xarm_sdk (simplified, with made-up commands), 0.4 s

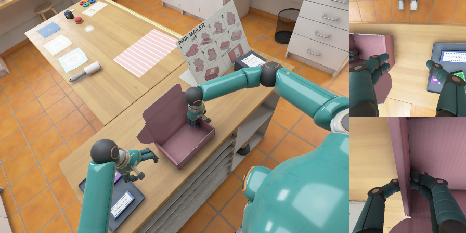R 532 -99 868, 11 -9 -99, 0 100 -9, 4, tips 0 -11 144, 12 10 144, -12 10 145. L 472 232 1002, -1 -21 -98, 0 98 -21, 79, tips 0 49 145, 12 -47 147, -12 -47 147. Base. Camera 126 224 1697, 51 -26 -82, -66 -73 -18
right.set_servo_cartesian([531.6, -99.3, 868.5, -174.6, 6.3, -179.4])
right.set_gripper_position(25)
right.move_thumb(0.0, -11.0, 143.8)
right.move_index(11.5, 9.8, 143.6)
right.move_middle(-11.5, 9.9, 144.9)
left.set_servo_cartesian([472.2, 231.8, 1002.0, -168.2, -0.4, 179.7])
left.set_gripper_position(532)
left.move_thumb(0.0, 49.0, 145.4)
left.move_index(11.5, -47.1, 146.7)
left.move_middle(-11.5, -47.0, 146.8)
base.move(0.0, 0.0, 0.0)

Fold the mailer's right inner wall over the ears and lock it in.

right.set_servo_cartesian([532.2, -100.8, 864.5, -174.3, 6.2, -179.5])
right.set_gripper_position(34)
right.move_thumb(0.0, -12.8, 144.0)
right.move_index(11.5, 11.5, 143.8)
right.move_middle(-11.5, 11.5, 145.0)
left.set_servo_cartesian([478.8, 285.1, 1007.3, -173.1, -0.6, 180.0])
left.set_gripper_position(535)
left.move_thumb(0.0, 49.4, 145.7)
left.move_index(11.5, -47.5, 146.7)
left.move_middle(-11.5, -47.3, 146.8)
